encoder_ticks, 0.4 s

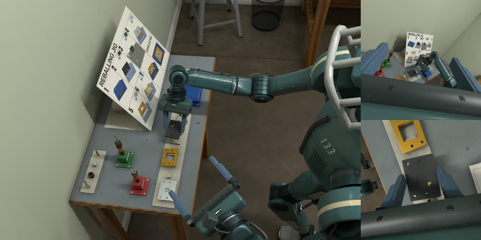R joints 43 16 -14 68 48 -99 112, 575 -191 66, 8 44 -89, 99 -15 1, 55. L joints 35 29 16 134 -101 80 16, 425 190 446, 66 -75 -7, -70 -65 30, 110. Torso joints 405. Base. Camera 325 569 1240, 16 -55 -82, -98 -16 -9
2540,2232,1888,2823,2598,923,3317,55,2441,2382,2227,3569,903,2957,2233,110,405,0,0,2048

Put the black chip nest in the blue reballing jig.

2555,2233,1893,2839,2604,894,3333,49,2441,2382,2227,3569,903,2958,2233,110,405,0,0,2048
